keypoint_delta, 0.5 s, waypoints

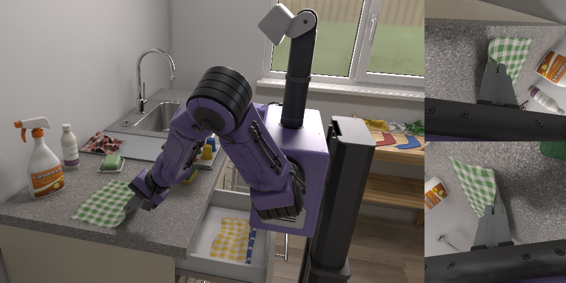R -165 570 1006, -67 71 -23, 74 65 -17, 2. L -210 570 804, -62 76 21, -74 -65 17, 2. Base. Camera 1555, 2 41 91, 100 -4 0

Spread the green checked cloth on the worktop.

R521517483520525517531525514 L521519498527526488524517489 B500500500
